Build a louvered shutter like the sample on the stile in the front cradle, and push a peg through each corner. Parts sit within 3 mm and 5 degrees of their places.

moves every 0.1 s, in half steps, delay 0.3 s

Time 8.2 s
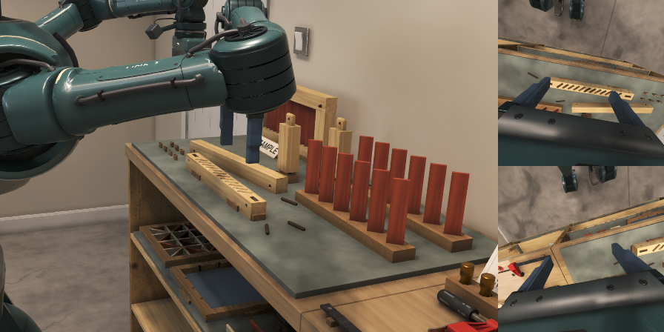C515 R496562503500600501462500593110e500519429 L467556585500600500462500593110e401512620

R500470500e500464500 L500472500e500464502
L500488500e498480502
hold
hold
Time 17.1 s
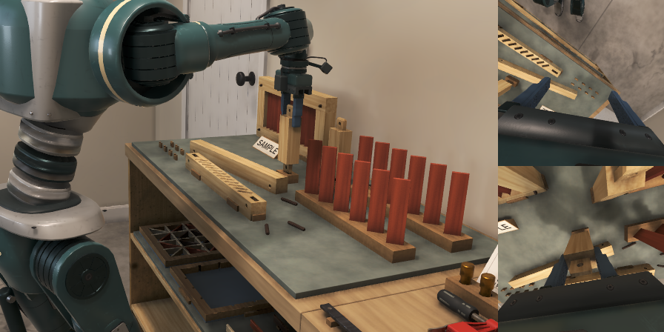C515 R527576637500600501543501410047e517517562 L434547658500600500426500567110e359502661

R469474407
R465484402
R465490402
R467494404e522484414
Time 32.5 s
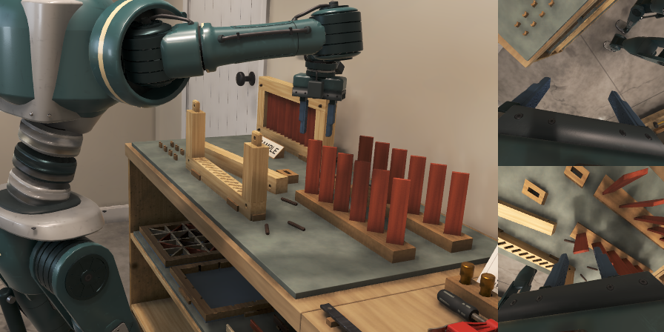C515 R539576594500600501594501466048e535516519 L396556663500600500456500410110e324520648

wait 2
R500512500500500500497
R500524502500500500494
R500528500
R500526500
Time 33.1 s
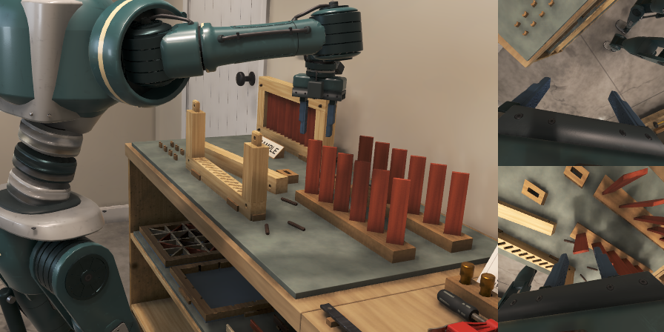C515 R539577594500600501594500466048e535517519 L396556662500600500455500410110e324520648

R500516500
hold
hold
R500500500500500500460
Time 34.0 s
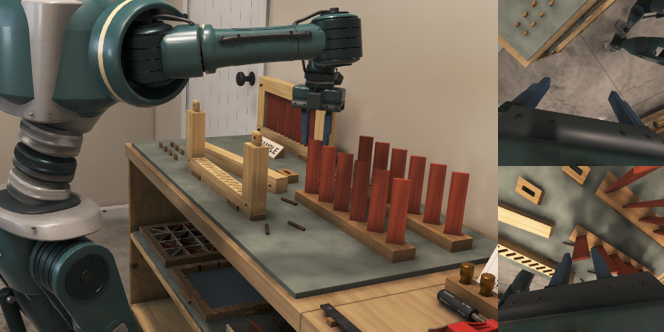C515 R539582595500600501594500466032e535519520 L396556662500600500455500410110e324520648

R500476500
R500450500
R498432500
R490426499
R464430495498500500500
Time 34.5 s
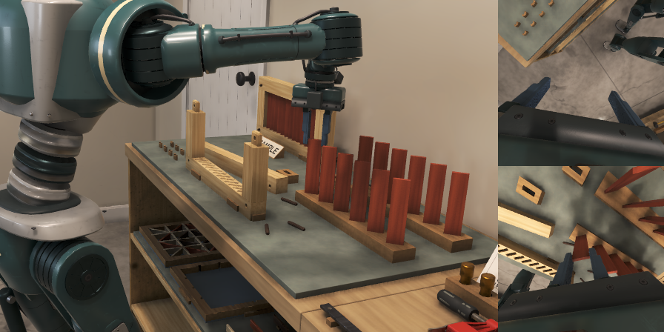C515 R539579595500600501594500466031e535517519 L396556663500600500456500410110e324520648

R435442491
R415462488e495472493
R407478483500500500500
R409494473
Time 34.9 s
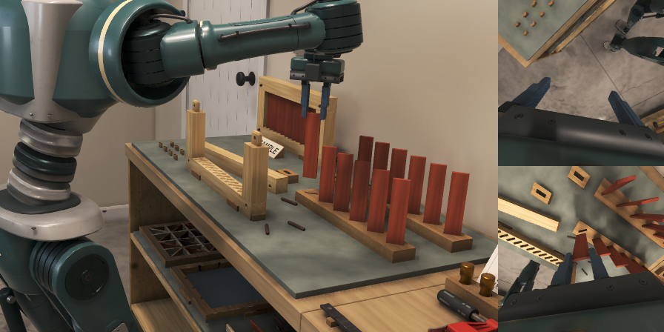C515 R533564594500600500594500466031e534511518 L396556662500600500456500410110e324520648

R411504461
R420520454
R432532454 L500500500
R454540467
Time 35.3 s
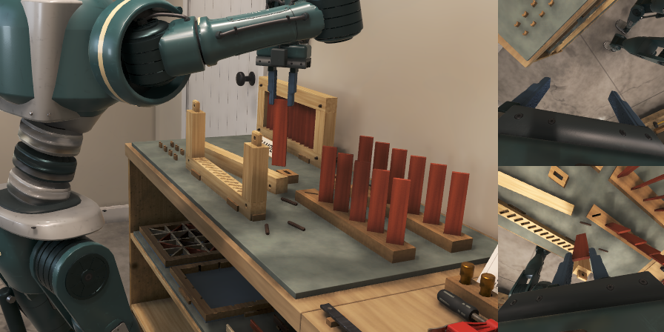C515 R513560588501600500594499466031e534508515 L396556663500600500455500410110e324520648

R478540485e503510496
R493524495e500502500
hold
R500500500
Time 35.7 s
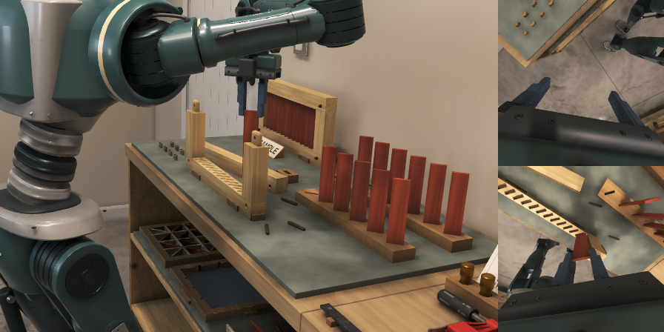C515 R500567580501600500594499466031e534510513 L396556662500600500455500410110e324520648

hold
hold
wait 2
R500510502
R501520504
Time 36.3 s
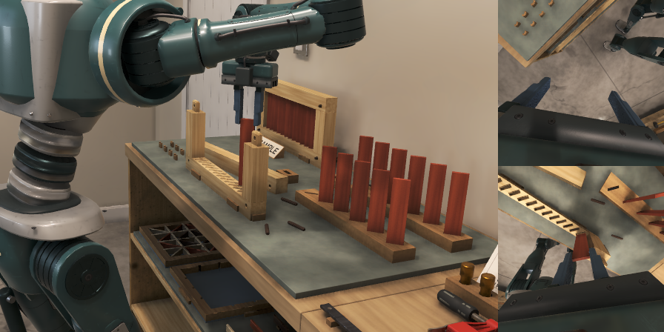C515 R500569580500600500594500466031e534510513 L396556663500600500456500410110e324520648

R502522502500500502500
R500518500
R500520500
R500524500
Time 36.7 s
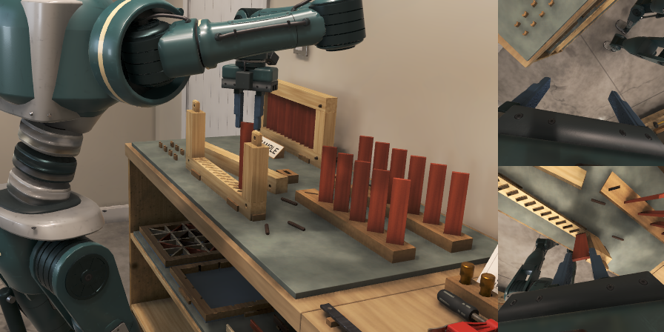C515 R500572580500600500594500466031e534512514 L396557663500600500455500410110e324520648

R500516500
hold
hold
R500500500500500500511
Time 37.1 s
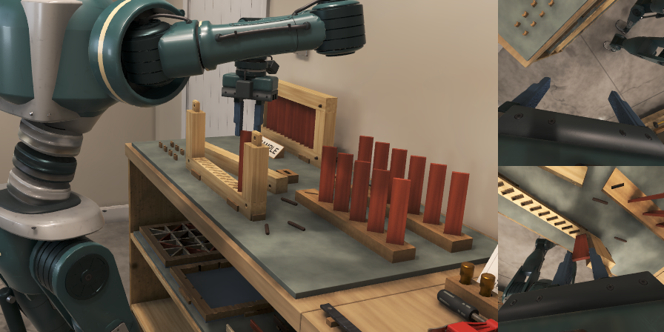C515 R500576580499600500594501466031e535514514 L396557663500600500455500410110e324520648

hold
hold
hold
hold
hold
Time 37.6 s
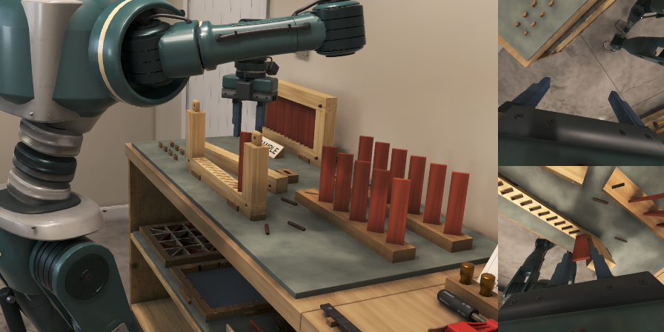C515 R500576580499600500594501466042e535514514 L396556663500600500455500410110e324520648

R500474500
R508448501
R536444499
R569454500500500500504
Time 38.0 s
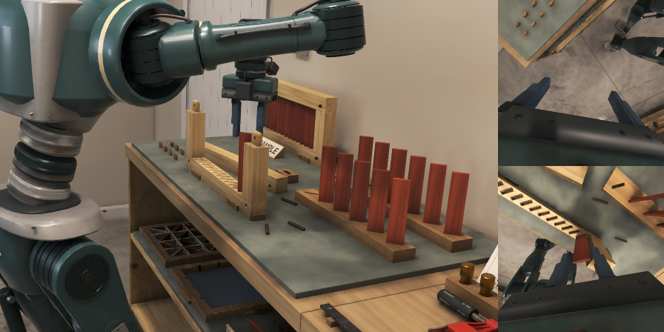C515 R500576580499600500594501466042e535513514 L396557663500600500455500410110e324520648

R591474499
R601494498500500498506
R603510498e501510482
R603520500e500506486
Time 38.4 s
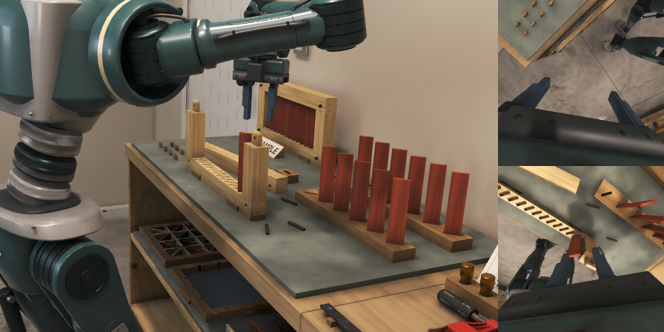C515 R510565580499600500594501466045e534511508 L396556662500600500455500410110e324520648

R599530500
R589538498
R561542498
R532540501
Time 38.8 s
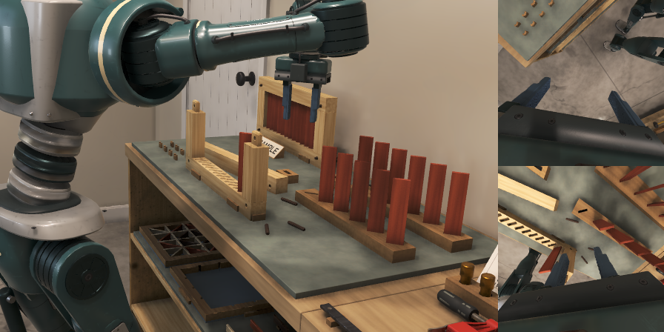C515 R533567580500600500594500466048e535514505 L396557662500600500456500410110e324520648

R512524502
R504510501
hold
hold
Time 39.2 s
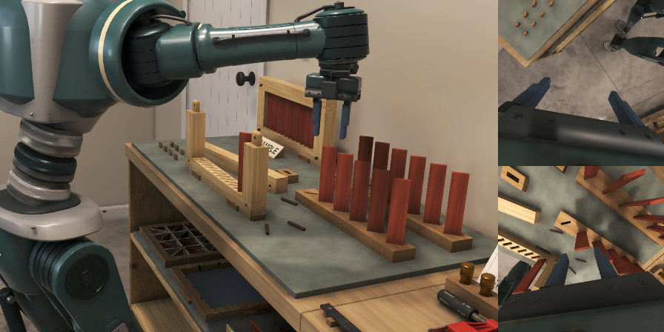C515 R545576580500600500594500466048e535517506 L396556663500600500456500410110e324520648

hold
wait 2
R498512500502500500497
R498524500502500500494
R498528500
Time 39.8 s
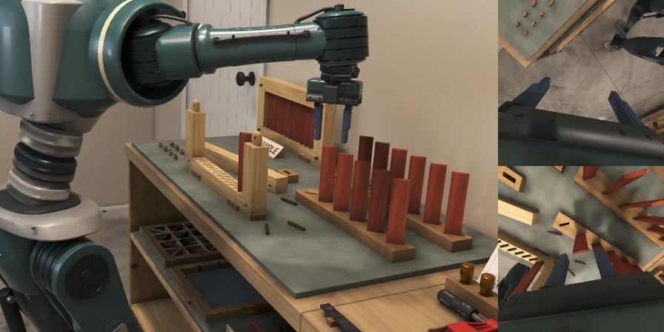C515 R545576580500600500594500466048e535517506 L396556663500600500456500410110e324520648

R500524500
R500514502
hold
hold
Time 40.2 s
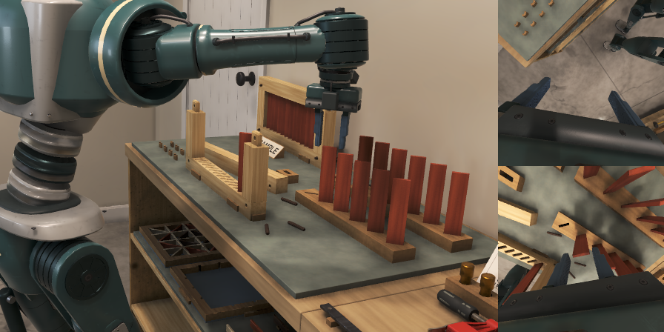C515 R545581580500600501594500466042e535519505 L396556663500600500455500410110e324520648

R500500500500500500460
R500500500500500500460
R500500500500500500463
hold
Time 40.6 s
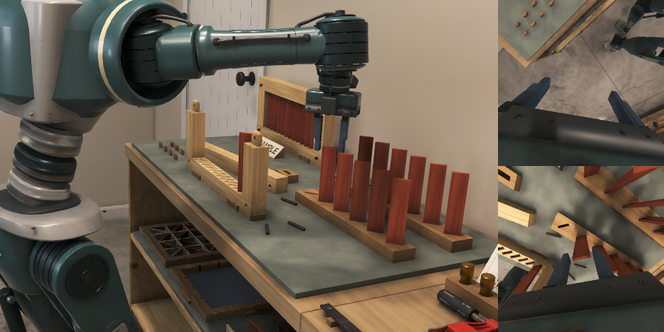C515 R545582580500600501594500466041e535519506 L396556663500600500455500410110e324520648

hold
hold
hold
hold
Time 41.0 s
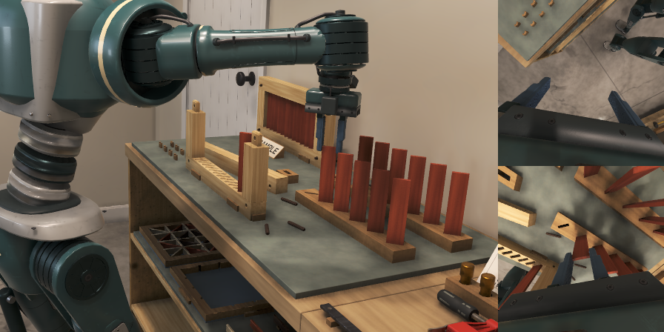C515 R545582580500600501594500466031e535519506 L396556663500600500456500410110e324520648

hold
R500476500
R500448500
R494430499
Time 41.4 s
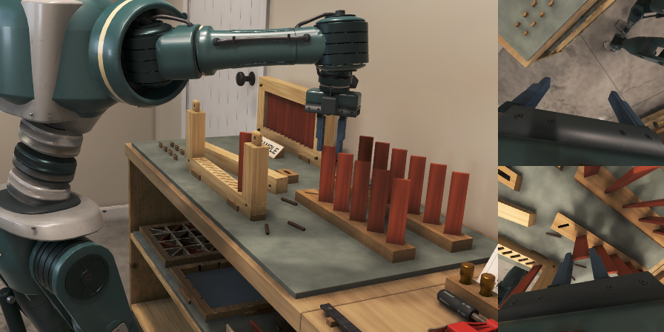C515 R545582580500600501594500466031e535519506 L396556663500600500456500410110e324520648

R484426502
R453438505
R420458507e495472503
R402478508
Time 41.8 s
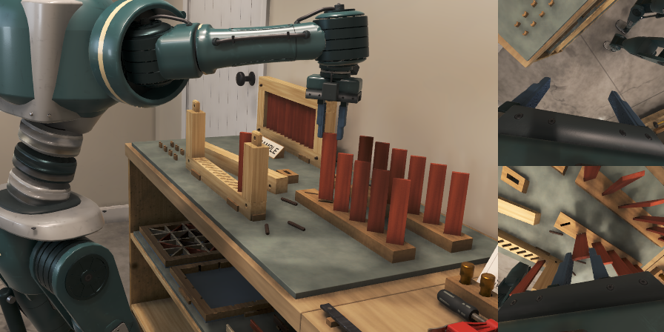C515 R544570580500600501594500466031e535515505 L396556663500600500456500410110e324520648

R396490508
R397500512
R399504514
R403514515498500502500
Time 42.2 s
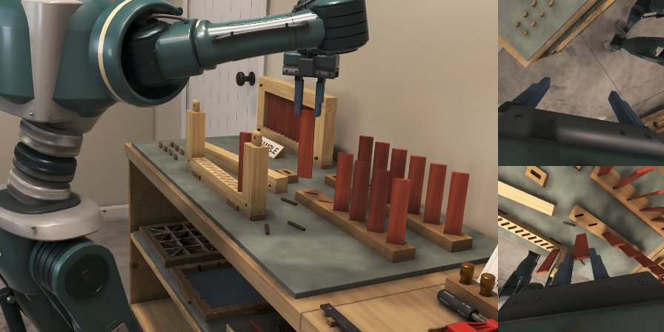C515 R526562582501600501594500466031e534510507 L396556663500600500456500410110e324520648

R409524515
R436534511
R465536505
R488522502
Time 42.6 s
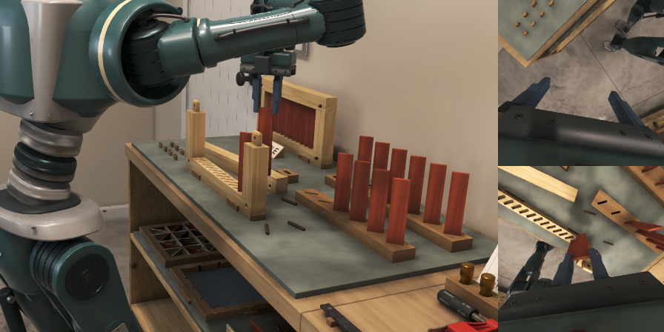C515 R504564584501600500594499466031e534509517 L396556662500600500456500410110e324520648

R498506500
R500500500
hold
hold
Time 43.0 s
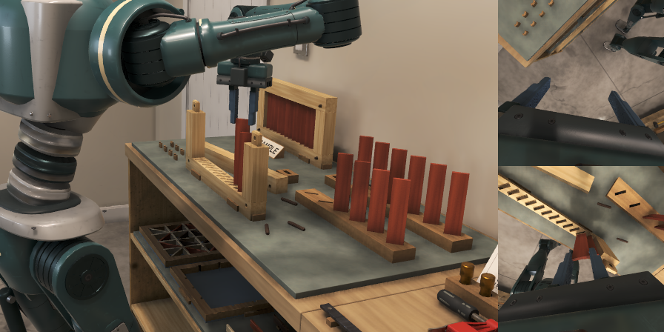C515 R497570586500600500594500466031e534510520 L396556663500600500455500410110e324520648

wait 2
R500508500502500500500
R502514502e500500498
R502516500
R500516500
R498520500
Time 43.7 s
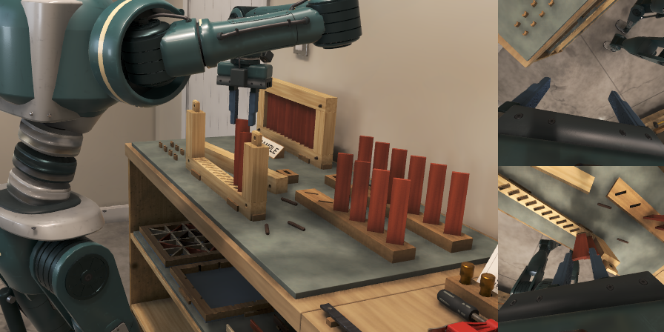C515 R497571586500600501594500466031e534511520 L396557663500600500456500410110e324520648

R500522500
hold
R500504500
hold
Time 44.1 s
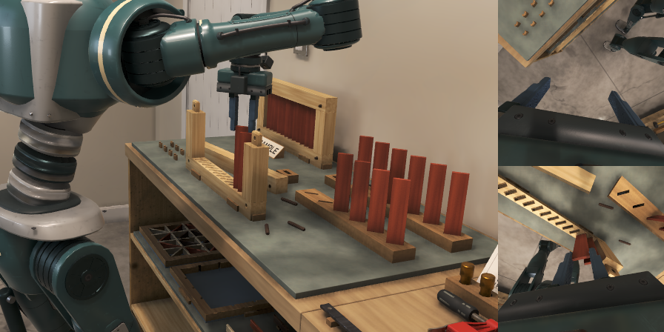C515 R497575586500600501594500466031e534512520 L396556663500600500456500410110e324520648

hold
R500502500500500500511
hold
hold
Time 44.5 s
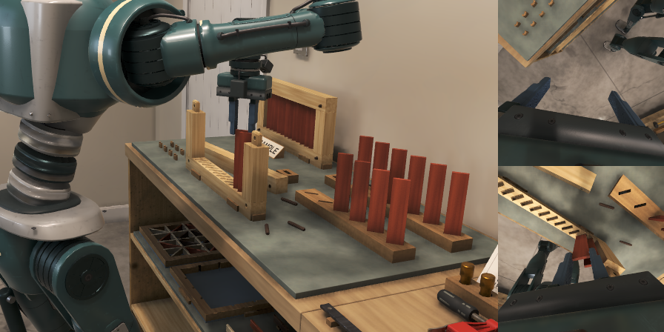C515 R497576586500600501594500466031e534512520 L396556662500600500455500410110e324520648

hold
hold
hold
hold
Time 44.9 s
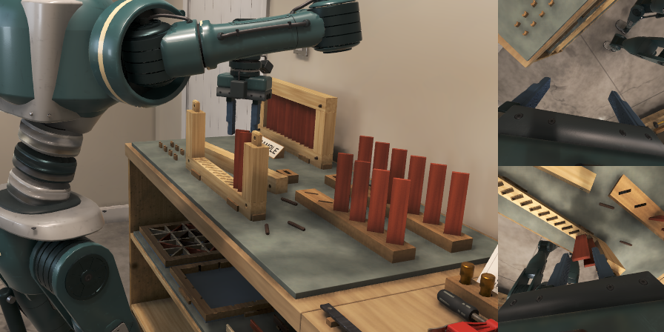C515 R497577586500600501594500466042e534513520 L396557663500600500455500410110e324520648

hold
hold
hold
hold
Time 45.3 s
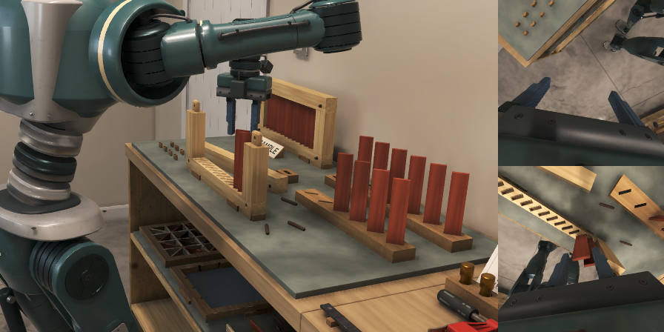C515 R497577586500600501594500466042e534513520 L396556663500600500456500410110e324520648

hold
hold
hold
hold
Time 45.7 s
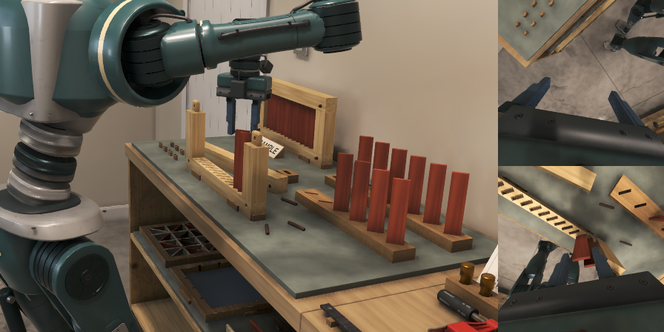C515 R497577586500600501594500466042e534513520 L396556663500600500455500410110e324520648

hold
R502474500
R508448497
R536446487
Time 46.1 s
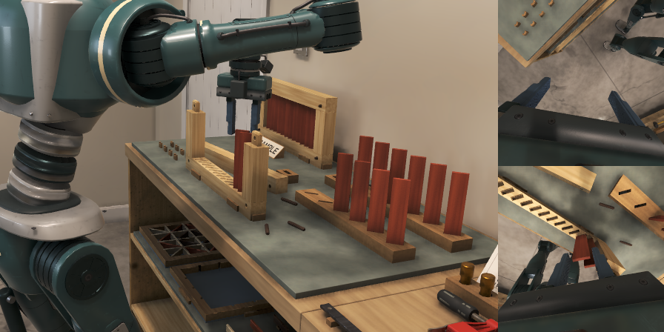C515 R497577586500600501594500466042e534513520 L396556663500600500455500410110e324520648

R568458477500500500503
R589476470
R598490467500500500504e499506437
R598502467
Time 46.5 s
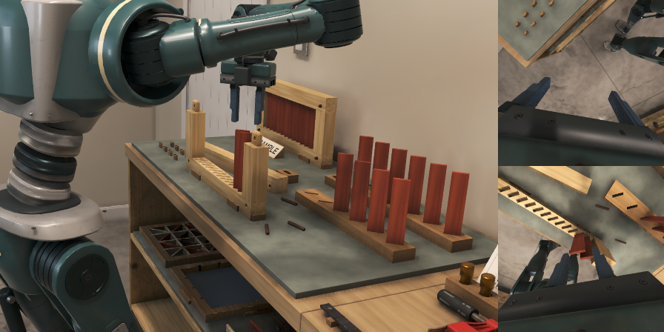C515 R503567584500600501594500466042e534510513 L396557663500600500456500410110e324520648

R598506467
R598512463
R596518461
R592526462
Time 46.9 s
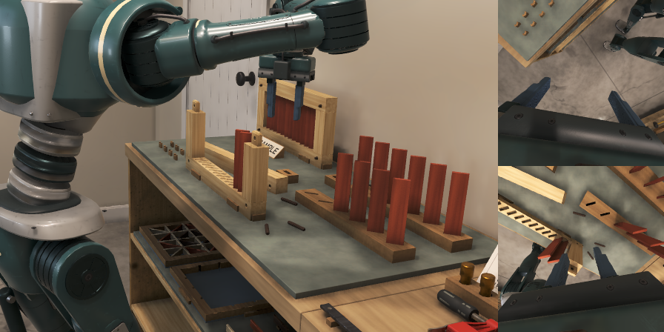C515 R524565577500600501594501466046e534513500 L396556663500600500456500410110e324520648

R584536465
R558540476
R532538486
R513522494
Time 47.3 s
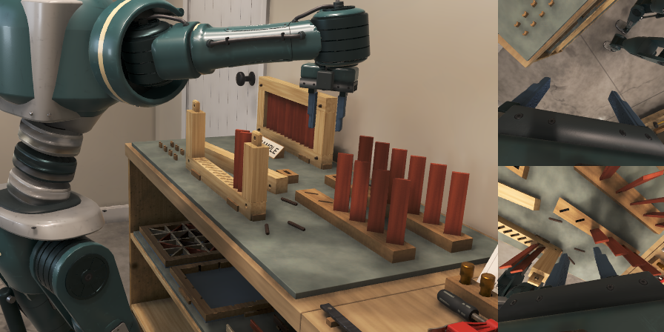C515 R545570569500600501594501466046e533517493 L396556662500600500455500410110e324520648

R502506498
hold
hold
hold
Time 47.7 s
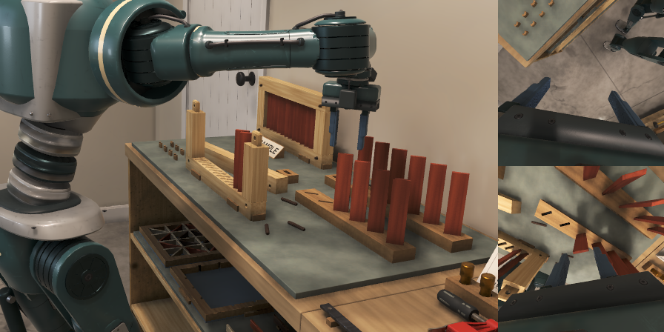C515 R552576566500600501594500466046e533519492 L396556663500600500456500410110e324520648

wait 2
R500512502498500500500
R500526502498500500496
R500530500
R500526500
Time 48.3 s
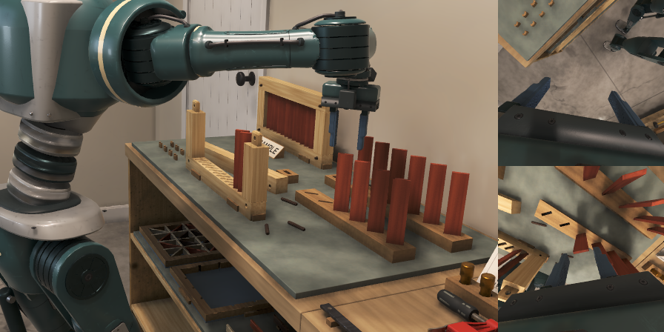C515 R552577566500600501594500466046e533520493 L396556662500600500455500410110e324520648

R500514500
hold
R500500500
R500500500500500500460
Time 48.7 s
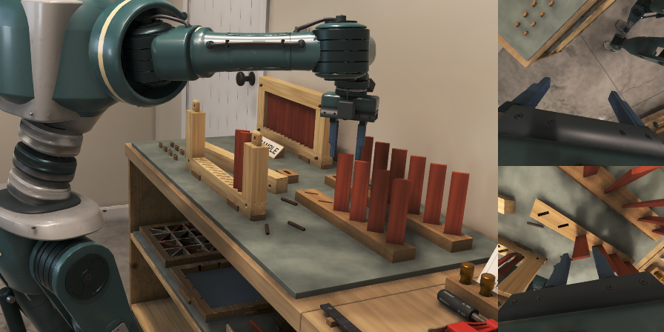C515 R552582566500600500594500466042e534521493 L396556662500600500455500410110e324520648

R500500500500500500460
R500500500500500502460
hold
R500500500500500500500
hold
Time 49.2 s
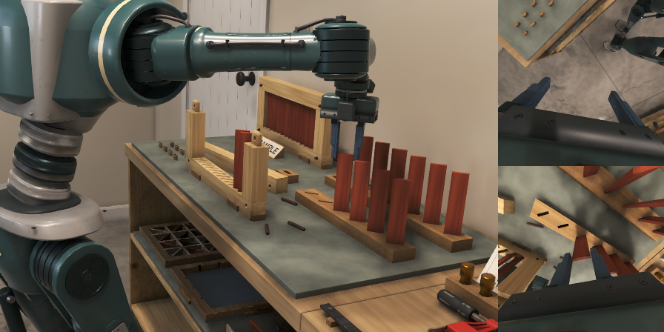C515 R552582566500600500594500466031e534521494 L396556663500600500455500410110e324520648

hold
hold
hold
hold
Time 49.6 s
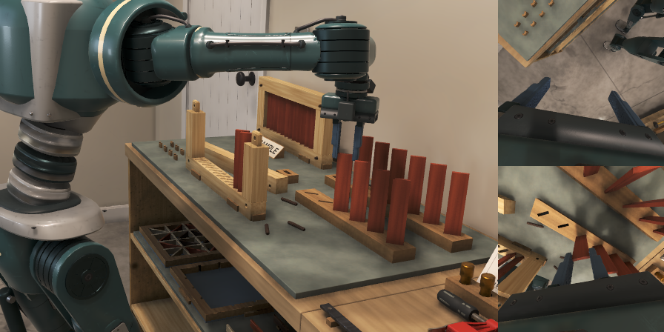C515 R552582566500600500594500466031e534521494 L396556663500600500455500410110e324520648

hold
R500474500e498482500
R500444500e498478500
R493424505e498478502
R482422512
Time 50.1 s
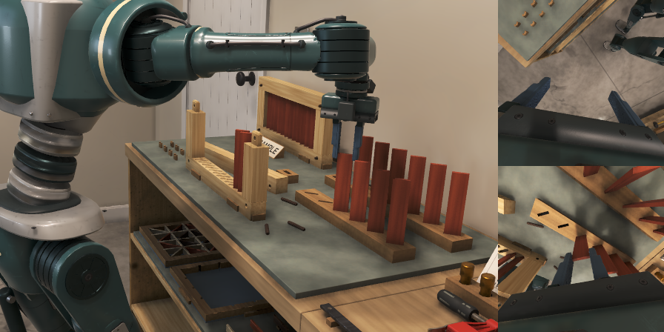C515 R552582566500600500594500466031e533520493 L396557663500600500456500410110e324520648

R454436528
R427456544
R413474556
R411488560
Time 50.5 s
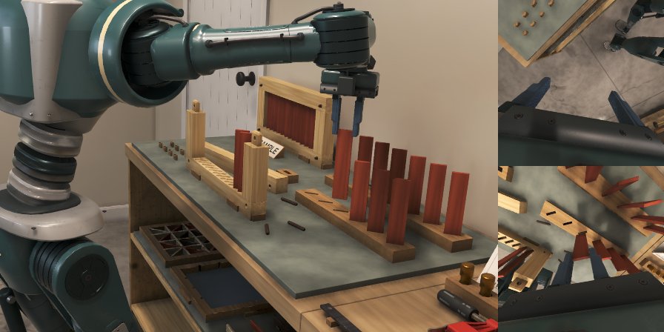C515 R549566568500600501594500466031e533515495 L396556662500600500456500410110e324520648

R411498556e502478557
R408504550
R401506541
R399510532
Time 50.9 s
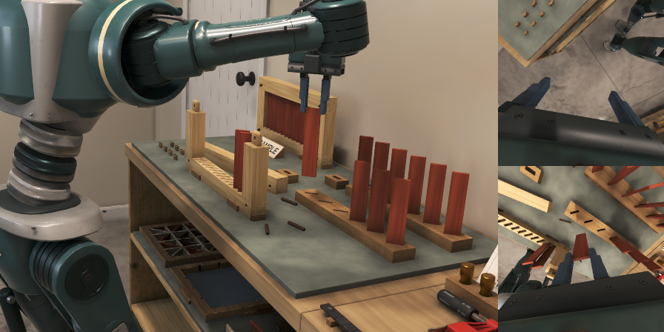C515 R529561580500600500594500466031e534510507 L396556663500600500456500410110e324520648

R399518526500500500500
R406528521
R431536515e494500546
R462536509e496504528
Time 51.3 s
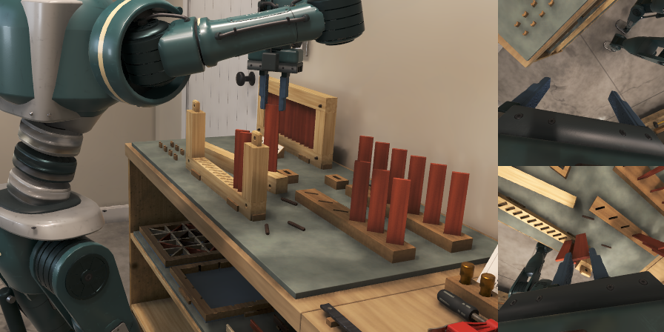C515 R507562589500600500594500466031e533508520 L396557663500600500455500410110e324520648

R485524504
hold
hold
hold
